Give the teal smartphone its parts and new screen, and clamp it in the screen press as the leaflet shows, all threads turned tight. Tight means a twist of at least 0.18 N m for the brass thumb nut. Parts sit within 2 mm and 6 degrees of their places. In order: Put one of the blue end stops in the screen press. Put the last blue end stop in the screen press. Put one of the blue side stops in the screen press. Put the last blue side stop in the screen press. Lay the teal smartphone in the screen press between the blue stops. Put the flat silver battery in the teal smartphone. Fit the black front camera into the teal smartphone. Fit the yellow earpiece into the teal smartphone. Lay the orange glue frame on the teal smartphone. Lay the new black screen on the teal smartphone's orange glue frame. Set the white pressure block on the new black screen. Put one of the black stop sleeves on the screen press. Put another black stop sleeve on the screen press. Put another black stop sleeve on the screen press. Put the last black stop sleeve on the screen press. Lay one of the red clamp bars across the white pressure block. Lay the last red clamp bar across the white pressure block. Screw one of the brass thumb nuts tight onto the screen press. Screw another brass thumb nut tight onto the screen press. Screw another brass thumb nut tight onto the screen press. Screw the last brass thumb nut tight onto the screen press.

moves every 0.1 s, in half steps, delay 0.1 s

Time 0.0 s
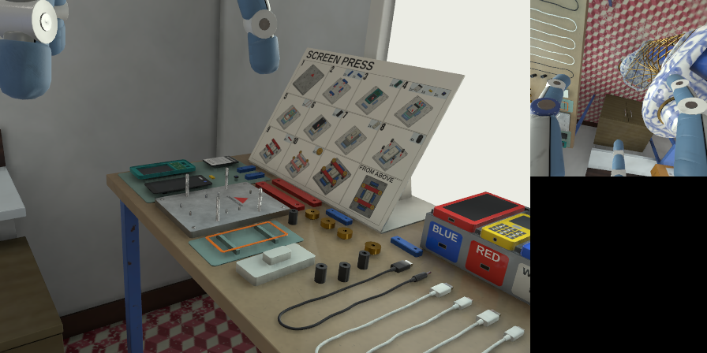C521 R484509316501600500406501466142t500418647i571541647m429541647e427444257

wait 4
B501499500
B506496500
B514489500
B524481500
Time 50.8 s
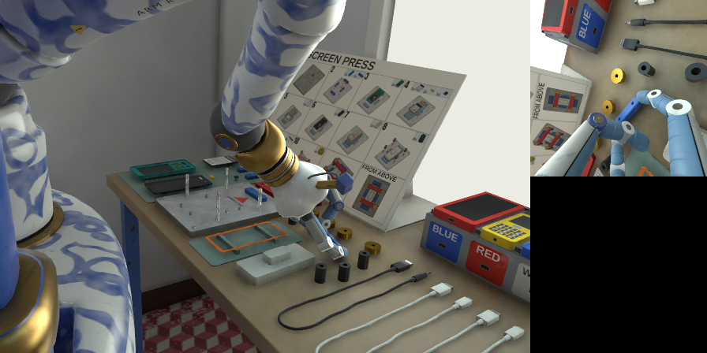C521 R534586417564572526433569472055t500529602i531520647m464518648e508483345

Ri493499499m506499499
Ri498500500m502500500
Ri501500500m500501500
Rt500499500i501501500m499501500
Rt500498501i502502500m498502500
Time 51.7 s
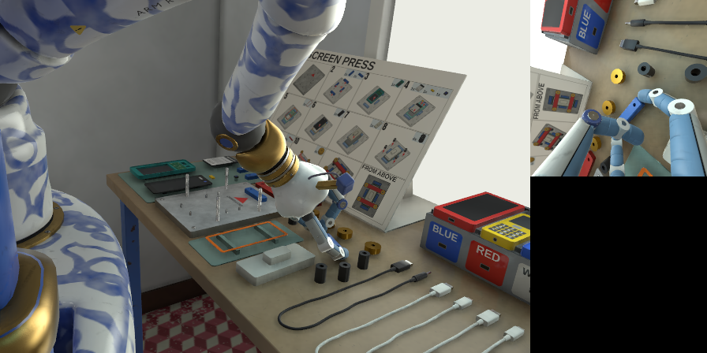C521 R534586417564572526433569472053t500519613i535521647m461519647e508483345

Rt500450525i520512499m484515498
Rt500465512i518511498m485515498
Rt500480505i515511499m486515499
Rt500490502i512510499m488515499
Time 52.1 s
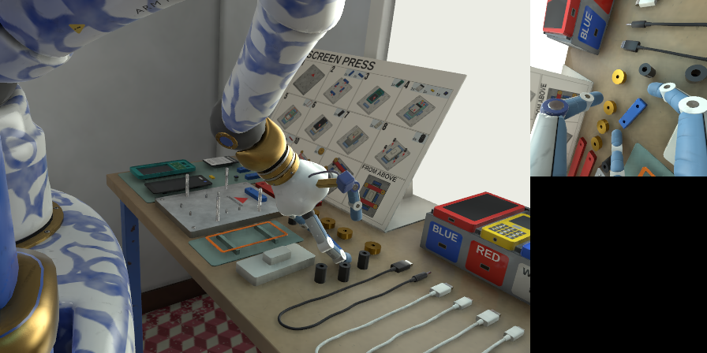C521 R534585417564572526433569472083t500464645i551526645m451525645e508482345

R498506501m489515499
R498504501500500500500t500497500i507510499
R498494501i505509500m490515499
R498484499500502500500i503509500m490515498
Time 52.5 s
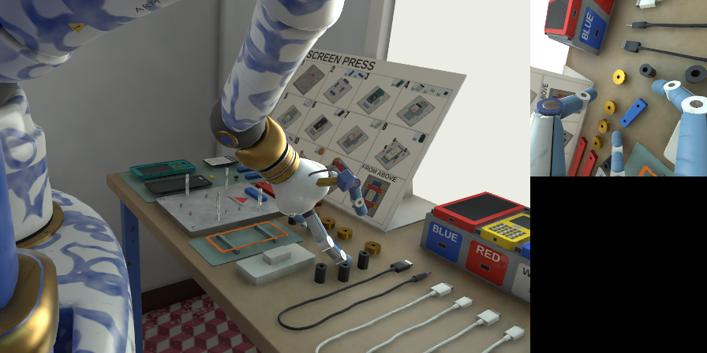C521 R534585417564572526433569472095t500457647i556530646m448528646e508482345

R499478496499508504500i500505500m494512498
R501478496496518507500i493496501m498506499
R499484496495534516500i490492501m507492502
R499490498494546523500i490491501m510488502
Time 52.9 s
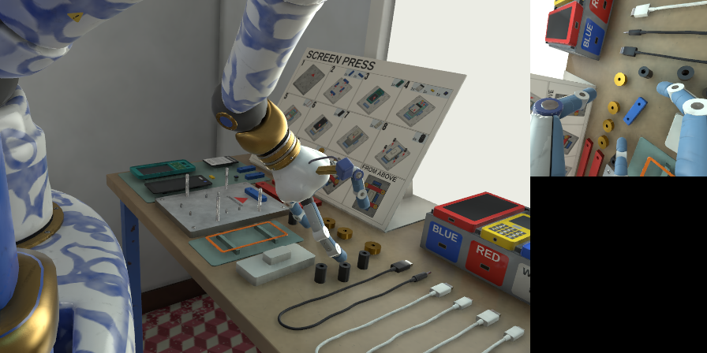C521 R534581416563575518428566478104t500456646i554534646m441541645e505477346

R500494500497554526500i493494500m511488501
R498496501500556527500i495496500m508493500
R498496501502556529500i495497500m506496500
R500496500504556528500i495497500m505497500
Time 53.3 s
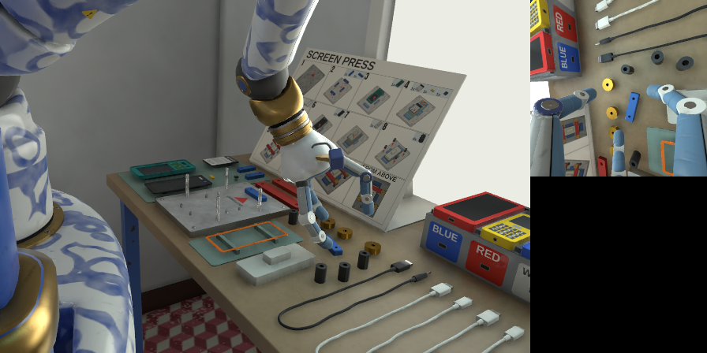C521 R534580415550586495414551510085t500456646i545526647m452528646e505475353

R502498499508554527500i496497500m504497500
R501498498510554526500i496497500m504497500
R501496496511554524500i496498500m504497500
R501498496515556523500m504497500
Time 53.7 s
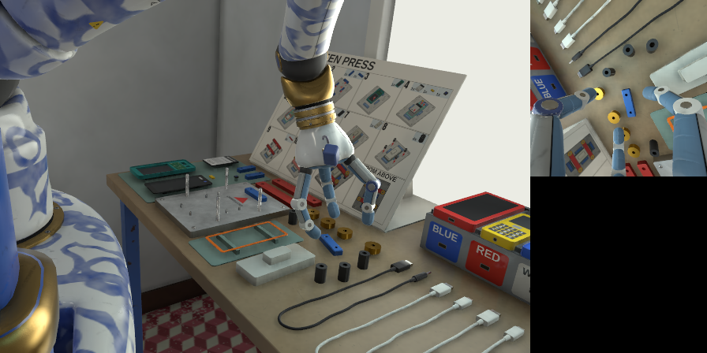C521 R534579415528595484418532548077t500456646i540523647m457525646e507479354

R503498495518556519500m504498500
R502498493520554519500
R501498491520552517500
R500498492521548513500
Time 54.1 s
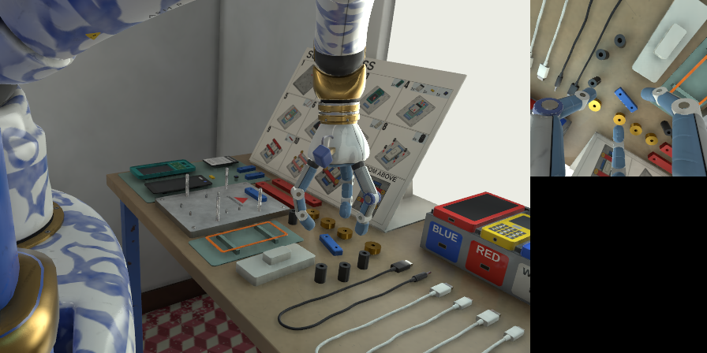C521 R533579414508599490442512580073t500456646i538522647m461522646e508482349

R500500494516536510500
R501500496510522505500
R499500498505510503500
hold
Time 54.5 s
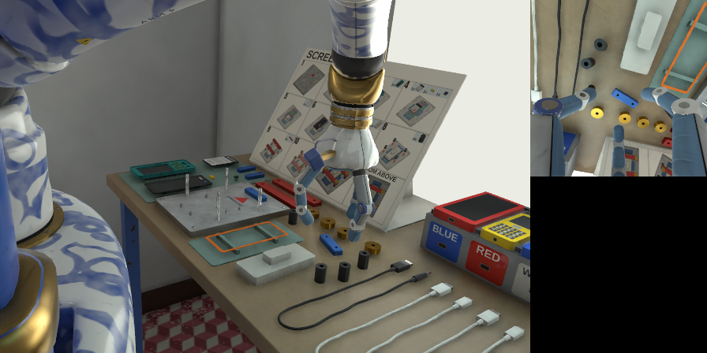C521 R533579413501600499462501592073t500456646i538522647m462522646e508484342

hold
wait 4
R500502500t500505500i495497500m505497500
R500504500500502500500t500511500i490494500m509494500
R502510499t500512500i490494500m510494500
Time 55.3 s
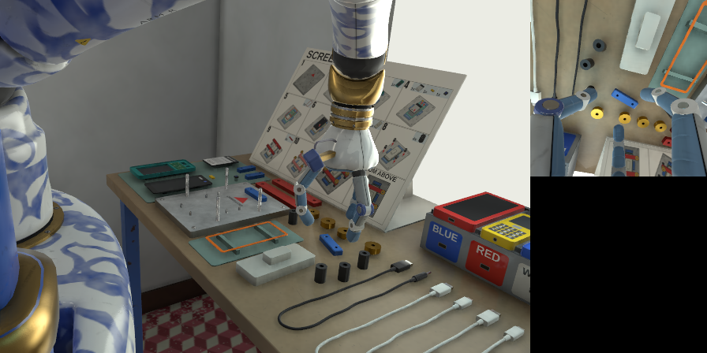C521 R533579413500600500462500593067t500459646i536521647m464521646e508484342

R502516499500504500500t500512500i490494500m510494500
R502518499500504500500t500511500i489494500m510494500
R501518498500504500500t500511500i490494500m510495500
R502516499502504499500t500502500i497498499m502499500
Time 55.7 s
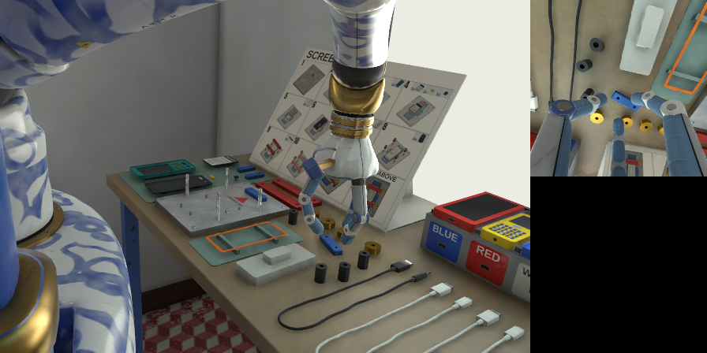C521 R533583412500600500465500594038t500474646i523514647m476514646e509485342

R500512500t500506498i492495497m508496497
R500508500500502500500t500502500i497498500m503498500
R500506500t500503499i496498499m504498499
Rt500506498i492495497m508495497
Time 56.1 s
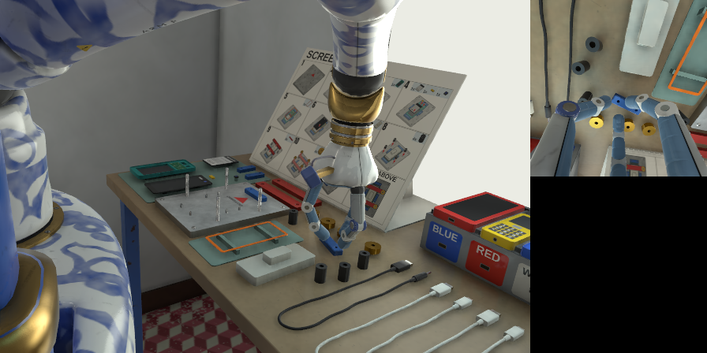C521 R534585412500600500467500594024t500480646i517510646m482510646e509487342

Rt500499500i501500500m499500500
Rt500503500i496498499m504498499
Rt500497502i505503503m496502503
Rt500501500i498499500m502499500
Rt500497501i504502502m497502502
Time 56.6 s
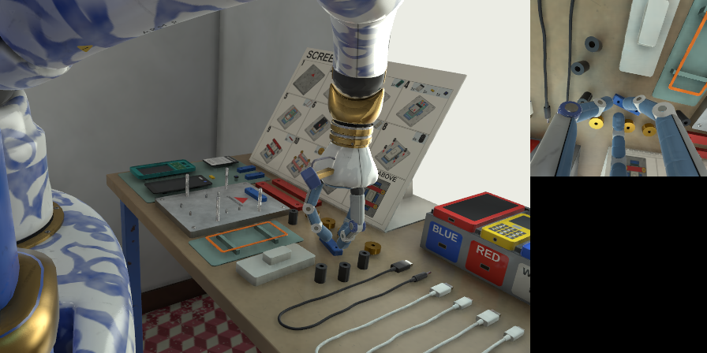C521 R534585412500600500467500594020t500482646i515509646m484509646e509487343

Rt500498501
Ri503502501
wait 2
R500510500
R500520500500502500500
R500520500
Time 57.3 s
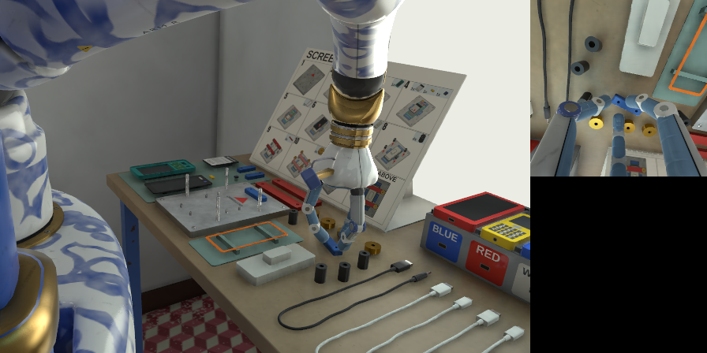C521 R534586412500600500467500594025t500479647i517510647m482510647e510487343

R500516500
R500510500
hold
hold
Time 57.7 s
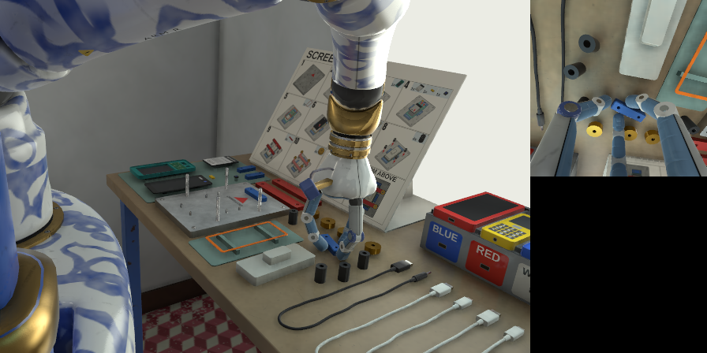C521 R534589412500600500467500595025t500480647i517510647m483510647e510489343

Rt500505500i496497500m504497500
hold
Rt500506500i495497500m505497500
Rt500506500i495497500m505497500
Rt500503498i496498498m504498498
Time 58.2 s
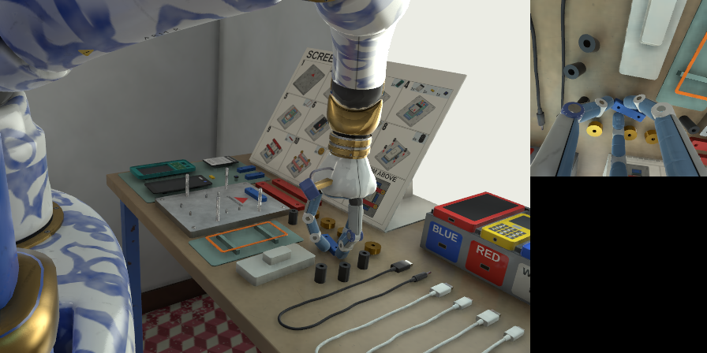C521 R534589412500600500467500595018t500483647i515508647m485508647e510489343

Rt500505496i492496495m508496495
hold
R499502498t500504498m507497497
R499498498i493497497
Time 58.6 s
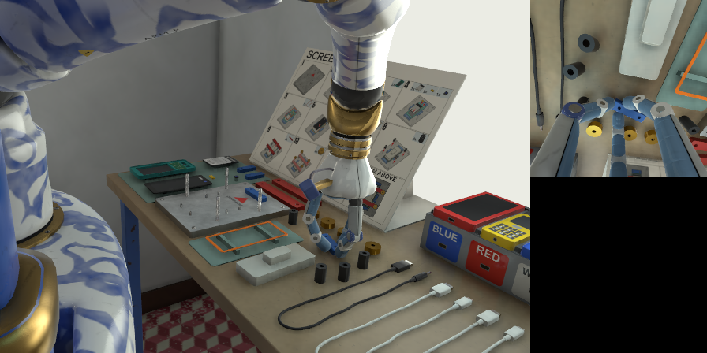C521 R534589413500600500467500595015t500485646i514507646m486508646e510489343

R500494500
R500486500m507497497
R496472501
R477464507499498498500
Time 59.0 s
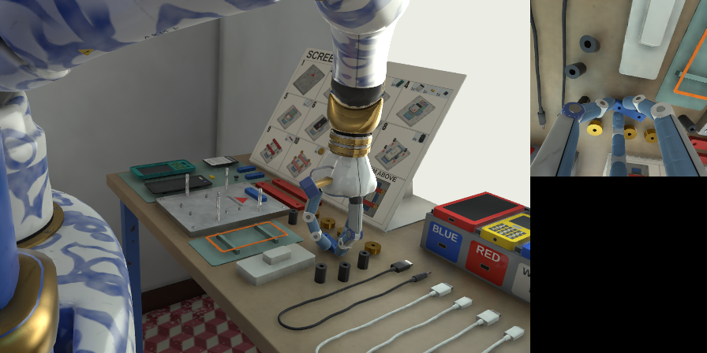C521 R534588412500600500467500595015t500485646i514507646m486508646e510488343

R449462518500496500500e489476499
R426466525500492500500e487472506
R413474529500488500500
R407478531500486500500
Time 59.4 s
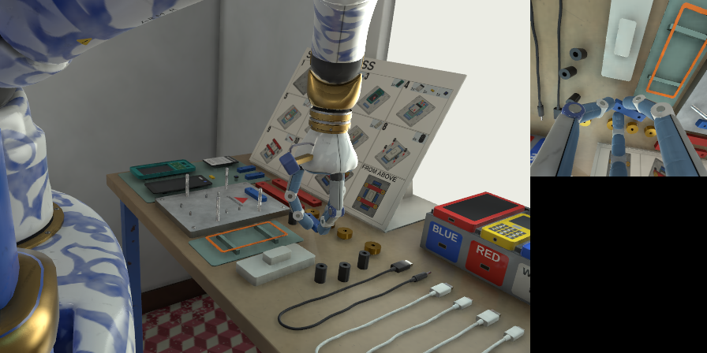C521 R524580416501600500465500593015t500485646i514507646m486508646e507483343

R407480531501484502500
R405480531501484502500
R405480531501484502500
R407480531499484502500
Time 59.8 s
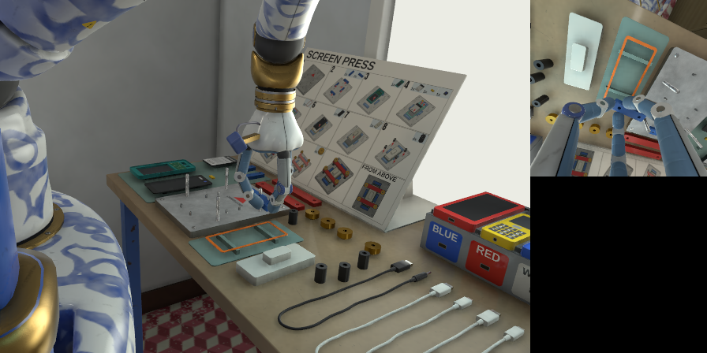C521 R504576422501600501454500589015t500485646i514507646m486508646e505476349

R407480531499484502500
R411488529500486500500e496490547
R416504528500490500500
R436524522501494502500
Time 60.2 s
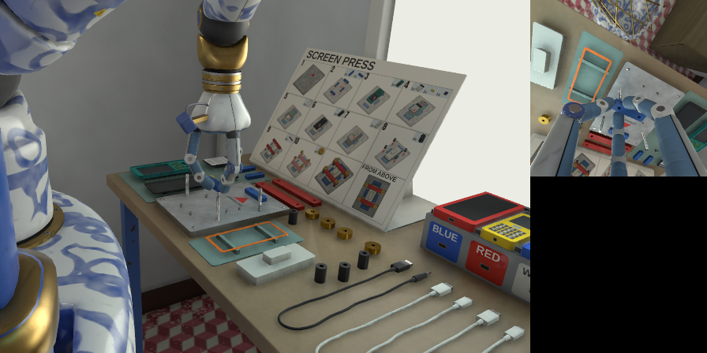C521 R484572429501600501444500583015t500485646i514507646m486508646e503472359

R462546514
R481550506
R494538500
R498520499
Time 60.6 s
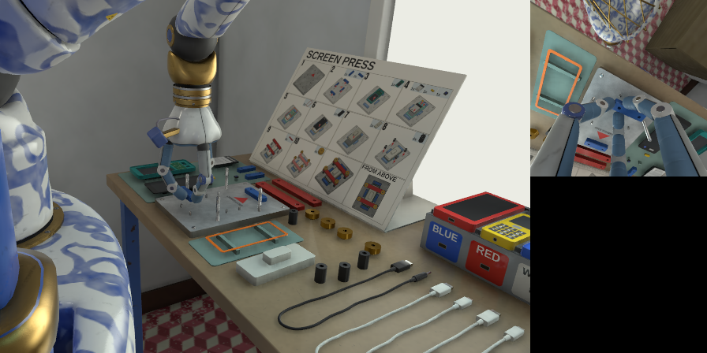C521 R474580432500600500442500582015t500485646i514507646m486508646e504475369

R502508499
hold
hold
hold
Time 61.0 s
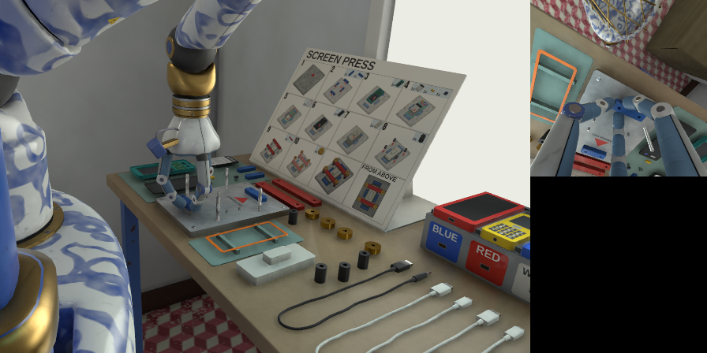C521 R474583432500600501442499582015t500485646i514507646m486508646e505476370

Rt500503499i493498497m508497496
hold
hold
R498500499497500497500
R496502499496500495500
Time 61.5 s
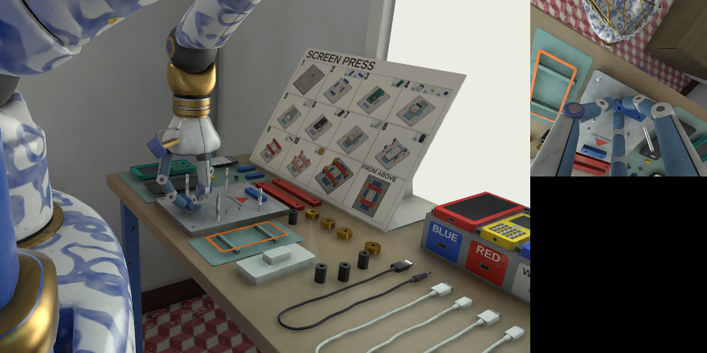C521 R474583432500600501442499582015t500485646i514508646m486508646e505476370

R498506501
R499510498
R501514498505500503500
R502512499508500506500
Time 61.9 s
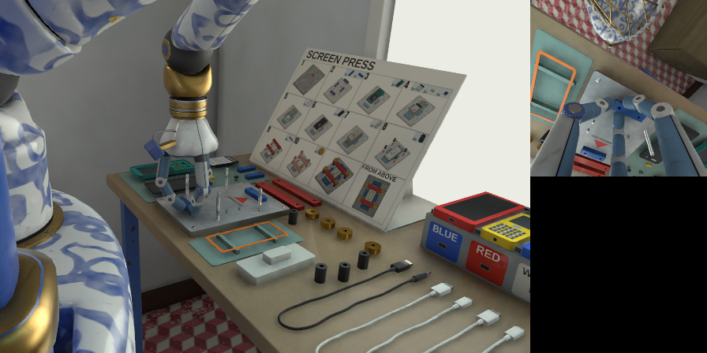C521 R473584432502600499442502582015t500485646i514508646m486508646e504476372

R501506498508500506500
hold
hold
hold
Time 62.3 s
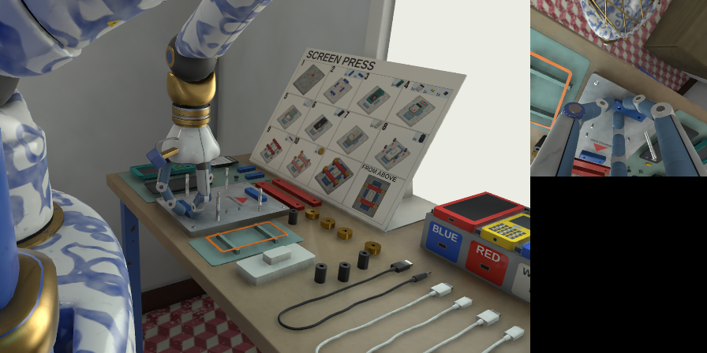C521 R473586431499600504442496582015t500485646i514508646m486508646e506478369

R500500500t500502499i494498498m506498498
Rt500501499i498499499m502499499
Rt500499500i501500500m499500500
Rt500499500i501501500m499501500
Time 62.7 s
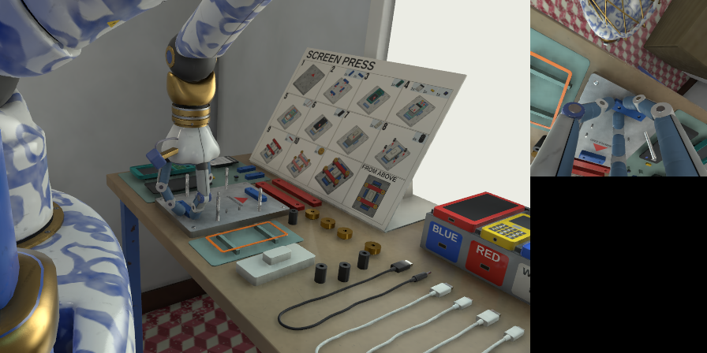C521 R473586431499600504442496581016t500484646i514508646m486508646e506478369

Rt500498500i502501500m499501500
Rt500498500m499501500
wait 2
R500496500
R500478500
R500458500t500499500i500501500
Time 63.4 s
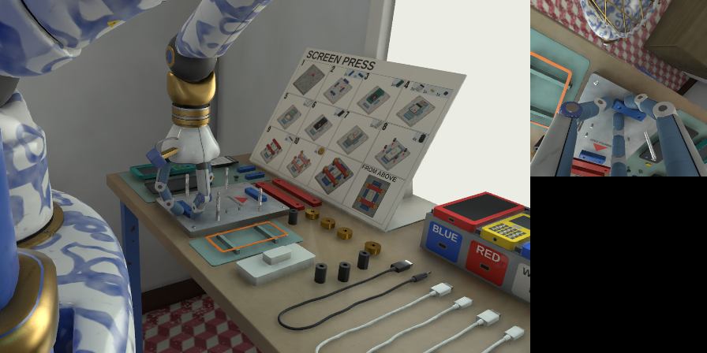C521 R473586431499600504442496581021t500482646i516509646m484509647e506478369

R500438500m499501500
R503426503
R510428518499496498500t500499501i501500500
R517440536498486501500e496496501
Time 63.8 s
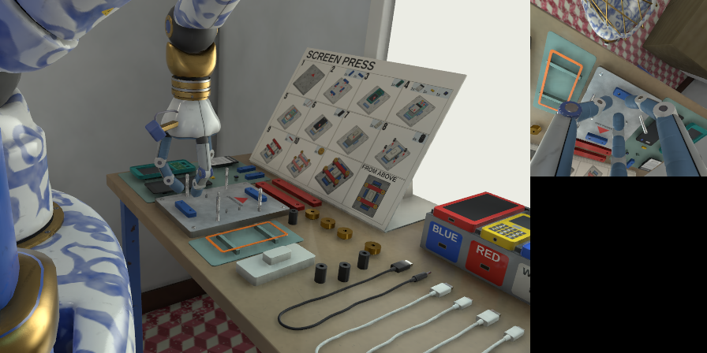C521 R474573432499600504442496582022t500481646i516510646m483510647e502471363

R533472567498462501500e517534535
R547504592498436501500e530564564
R550524602498418499500
R549532600499410498500
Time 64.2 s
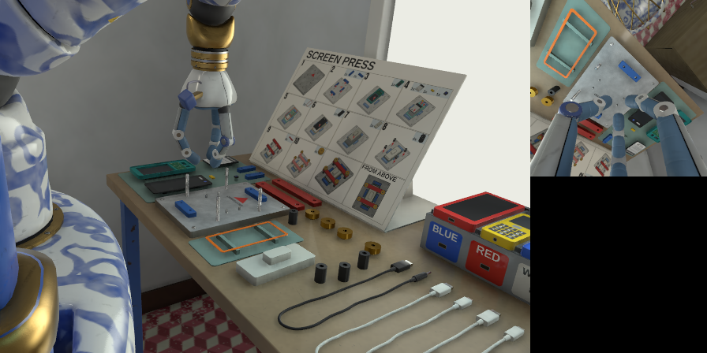C521 R481567445499600503423497563023t500480647i517509647m483510647e505476370

R546534597499408498500
R546534595499408498500e490550583
R546534597501408498500e472528588
R547534601503412497500e464528593
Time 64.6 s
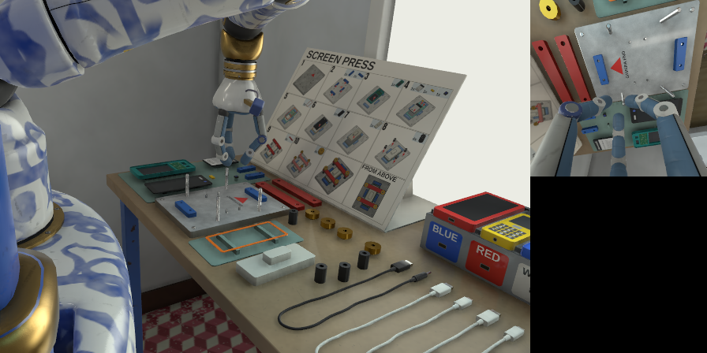C521 R491574465498600499400498501023t500480647i517509647m483510647e506491388

R547534601503424497500e460540589
R545534591503440497500e457544584
R529534560503464495500e466532559
R513530529503484495500e481520533
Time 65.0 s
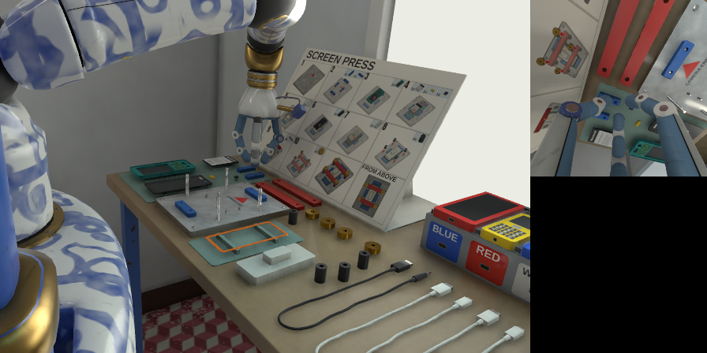C521 R501581486499600499415498448023t500480647i517509647m483510647e497499407

R507518510
hold
hold
R500500500
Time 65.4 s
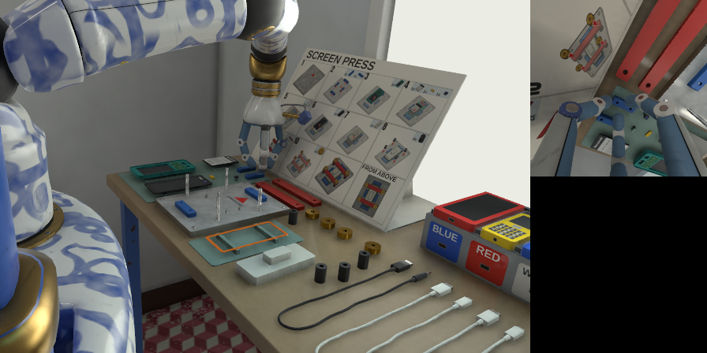C521 R503585490501600500419500442023t500480647i517509647m483510647e495502411

hold
hold
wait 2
R499510502
R497520505
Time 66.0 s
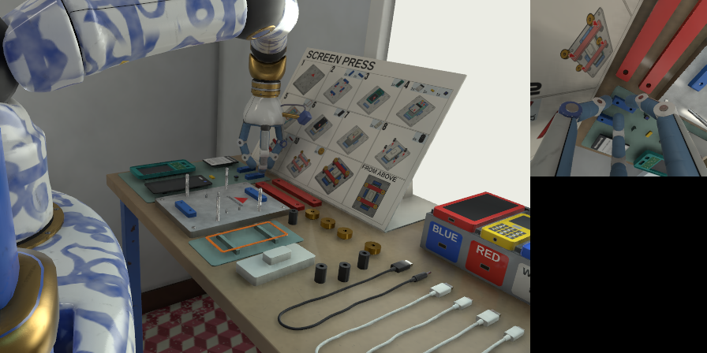C521 R503585490501600500419501442023t500480647i517509647m483510647e495502411

R497522503
R498518501
R500512500
R500504500
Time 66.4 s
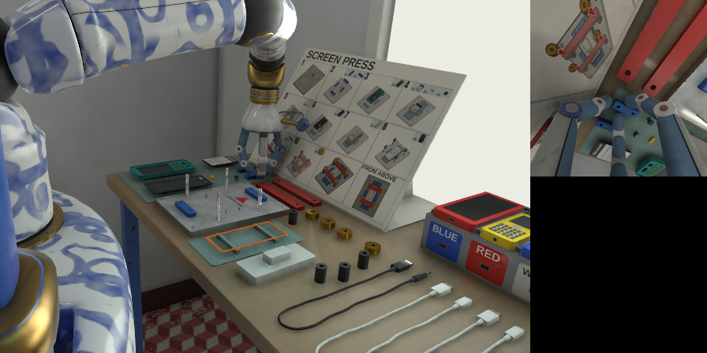C521 R502589490501600500419501442023t500480647i517509647m483510647e495504412

Ri500501500
hold
Rt500504500i498500501m502499501
Rt500506499i496498500m504498500
Rt500506499i496498500
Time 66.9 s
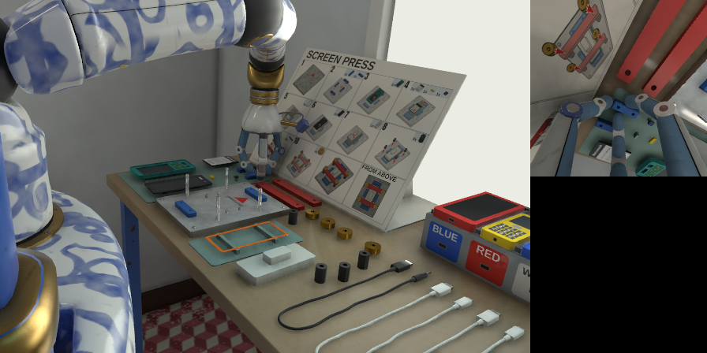C521 R502589490501600500419501442021t500483647i517509647m484509647e495504412

Rt500505500i495498500m504497500
Rt500502500i496498500m504498500
Rt500502499i497498499m503498499
Rt500505497i494496496m506496496
hold
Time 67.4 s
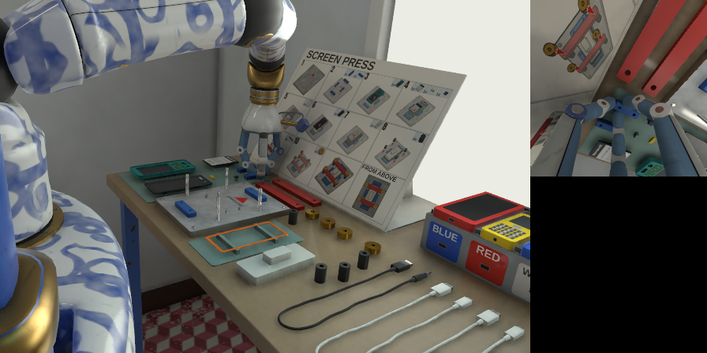C521 R502589490501600500419501442014t500486647i513508647m487507647e495504412

Rm506497497
hold
R500500500
R500496500
R500492500
R499480498
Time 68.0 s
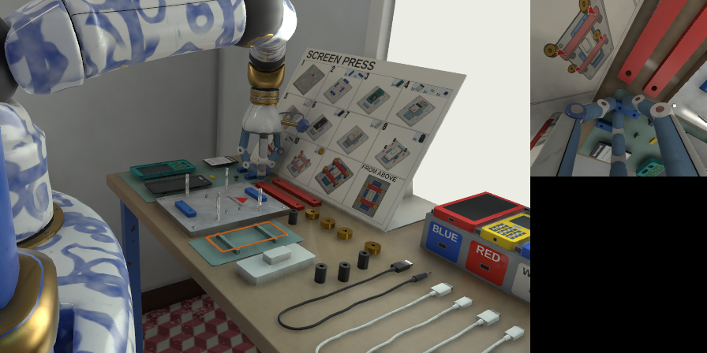C521 R502589490501600500419501442013t500487646i513507646m487507646e495504412

R499470496
R498458480
R496452459
R490464434
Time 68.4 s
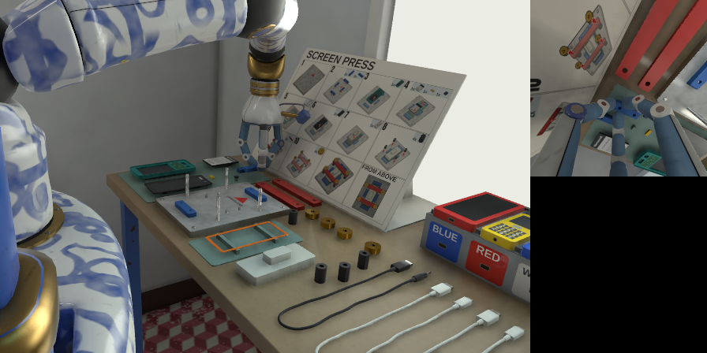C521 R502583489501600500418501442013t500487646i513507646m487507646e496500410

R487484416
R486494408
R486496406
R484498407498500501500
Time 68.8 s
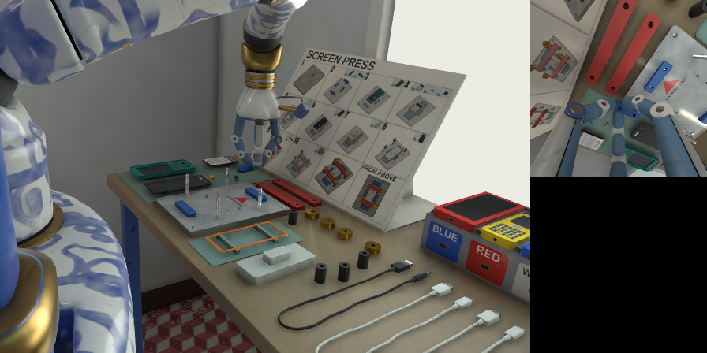C521 R500578472501600501418502442013t500487646i513507646m487507646e502489394

R484498407
R486498406e504458430
R487500410
R488512426
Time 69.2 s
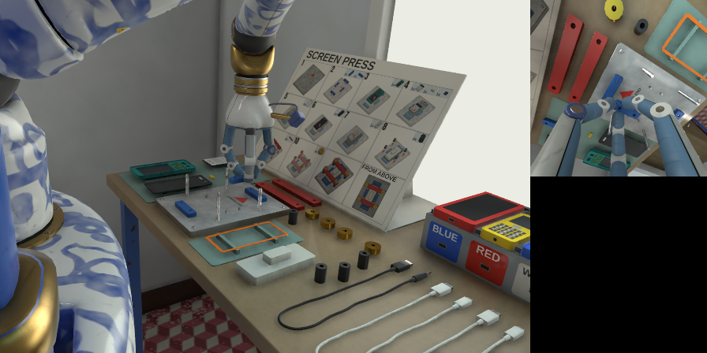C521 R496577452501600501418502442013t500487646i513507646m487507646e504480378

R490524447
R493528471
R498522488
R499512498
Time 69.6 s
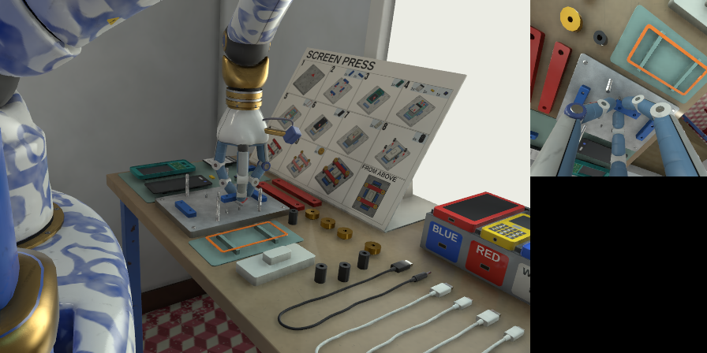C521 R494581440501600500418501442013t500487646i513507646m487507646e505477370

hold
hold
hold
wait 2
R501502502503500497500
